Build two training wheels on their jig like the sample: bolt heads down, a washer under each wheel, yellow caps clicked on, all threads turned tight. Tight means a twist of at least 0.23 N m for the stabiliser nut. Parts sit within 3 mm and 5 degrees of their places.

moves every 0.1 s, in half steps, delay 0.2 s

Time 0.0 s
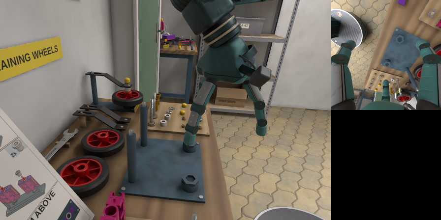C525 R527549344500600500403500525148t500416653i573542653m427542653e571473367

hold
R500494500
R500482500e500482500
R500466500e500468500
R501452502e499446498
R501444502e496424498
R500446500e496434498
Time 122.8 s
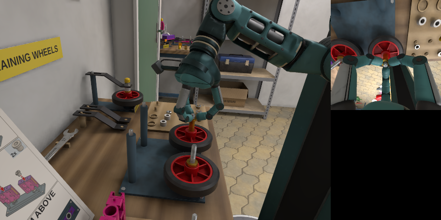C525 R520559366500600500565500576015t500483637i513508637m486508637e592519363

R502500496i490490490m510492492
R503500497i490490490m510492492
R504500499i490490490m510492492
R504500502i490490490m510492492
R503500503i490490490m509492492
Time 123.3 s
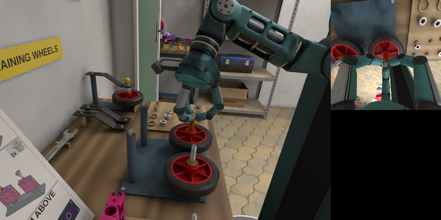C525 R520559366500600500565500576015t500483637i513508637m486508637e593519363

R501500504i490490490m509492492
R498500504i490490491m509492493
R497502503i490490491m509492493
R496502501t500509494i490490491m509492493
R496500498i490490491m509492493
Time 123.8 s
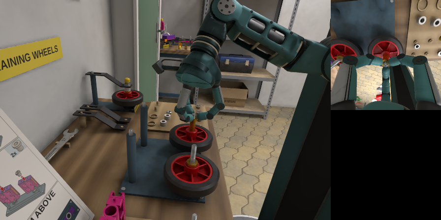C525 R520559366500600500565500576015t500483637i513508637m486508637e593519363

R497500497t500510493i490490490m509492492
R499500496i490490490m509492493
R500502497i490490490m509492493
R503504500i490490490m509492493
Ri490490491m509492493
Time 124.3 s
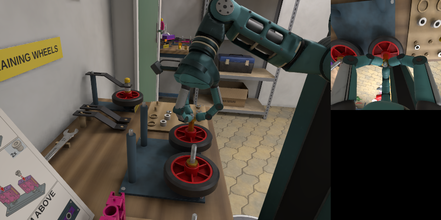C525 R519560366500600500565500576015t500483637i513508637m486508637e592519363

R501502502i490490490m509492493
Ri490490490m509492493
Ri490490490m509492493
Ri490490490m509492493
Ri490490490m509492493
Ri490490490m509492493
R500504500i490490490m509492493
R500514500i490490490m509492493
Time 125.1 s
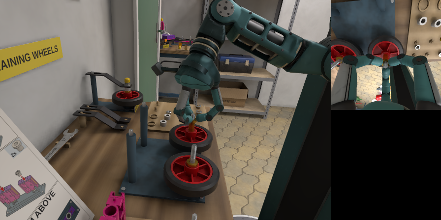C525 R520560366500600500565500576015t500483637i513508637m486508637e593519363

R500520500i490490490m509492493
R500522500i490490490m509492493
R500518500i490490490m509492493
R500514500i490489490m509492493
R500510500i490489490m509492493
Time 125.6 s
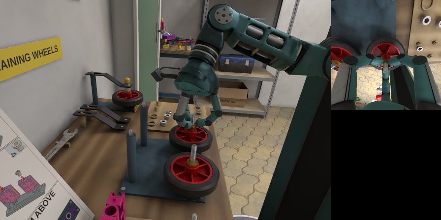C525 R520564366500600500565500576015t500483637i513508637m486508637e593519363

R500508500i490489490m509492493
R500506500i490489490m509492493
Ri490489490m508492493
Ri490489490m508492493
Ri490489490m508492493
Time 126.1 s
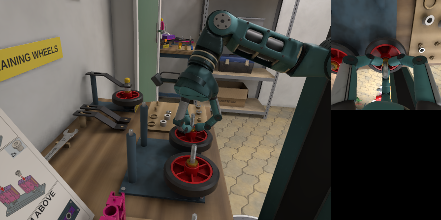C525 R520567366500600500565500576015t500483637i513508637m486508637e594519362

Ri490489490m508492493
Rt500505497i495494496m504496497
Rt500500501i499500500m501500500
Rt500499500i501500500m499500500
Rt500498500i502501500m498501500
Rt500497500i503502500m497502500
Rt500496500i504503500m496503500
Rt500495500i506503500m495503500
hold
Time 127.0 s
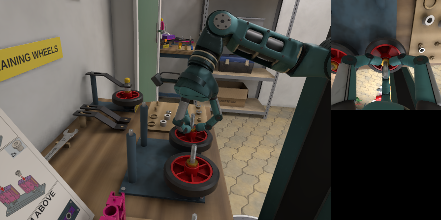C525 R520567366500600500565500576020t500481637i515509637m484509637e594519362

Rt500498499
Rm499501499
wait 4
R500490500
R500470500
R495450507
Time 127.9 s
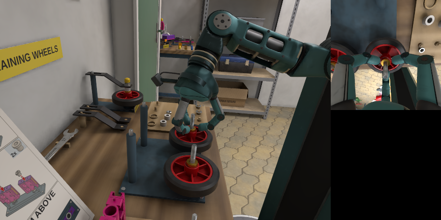C525 R520567366500600500565500576030t500477636i521512637m480512636e594519362

R489442521
R476460542
R460498570
R452528585
R449542587
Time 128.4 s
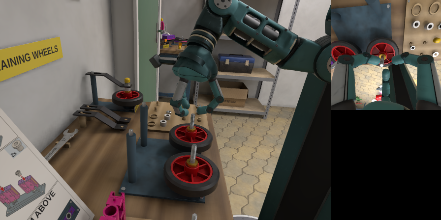C525 R517556370499600500565501576030t500477636i521512637m480512636e588519364

R452546582
R457548575
R469550556
R485552529
R497540508
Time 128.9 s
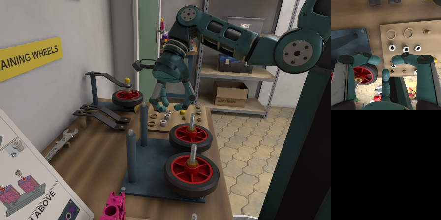C525 R505566392500600499565500576030t500477636i521512637m480512636e573517373

R500520500
hold
hold
hold
hold
